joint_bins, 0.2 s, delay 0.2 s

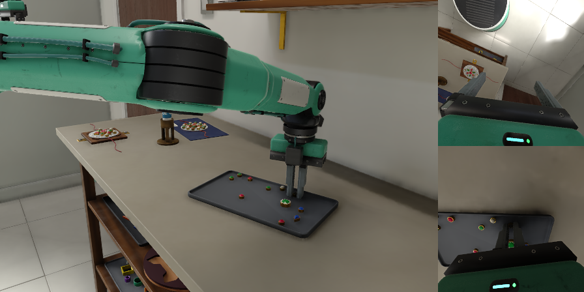R joints 87 66 -101 76 -88 76 -7, 607 -570 818, -1 0 -100, 29 -96 0, 11. L joints 151 72 -128 119 115 -100 43, 427 390 1112, 0 0 -100, 0 100 0, 110. Torso joints 571. Base. Camera -57 -948 1174, 70 64 -32, 67 -74 0

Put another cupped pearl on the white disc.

131 127 131 147 125 133 149 19 128 128 128 128 128 128 128 255 128 128 128 128
